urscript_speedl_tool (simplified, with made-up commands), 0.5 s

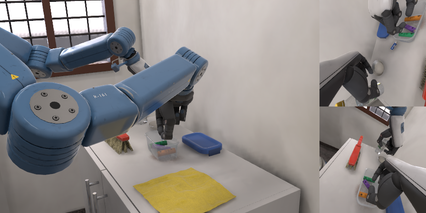R -9 361 903, -14 99 -5, -20 2 98, 8, tips 24 45 155, 25 88 157, 9 62 101, -14 57 89, -31 57 78. L -78 323 1145, -23 90 36, -97 -26 2, 12, tips 24 -43 155, 25 -90 156, 9 -62 105, -14 -57 94, -30 -56 85. Camera 417, -2 27 96, 100 6 0

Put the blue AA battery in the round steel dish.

right: speedl(in_tool([-0.006, -0.002, -0.125, -0.02, -0.03, 0.29]), a=5)
right: rq_move(240)
right: set_thumb([0.000, 0.000, 0.000])
right: set_index([0.000, 0.000, 0.000])
right: set_middle([0.000, 0.000, 0.005])
right: set_ring([0.000, 0.001, 0.003])
right: set_little([-0.002, 0.000, 0.006])
left: speedl(in_tool([0.000, 0.000, 0.000, 0.00, 0.00, 0.00]), a=5)
left: rq_move(234)
left: set_thumb([0.000, 0.000, 0.000])
left: set_index([0.000, 0.000, 0.000])
left: set_middle([0.000, 0.000, 0.000])
left: set_ring([0.000, 0.000, 0.000])
left: set_little([0.000, 0.000, 0.000])
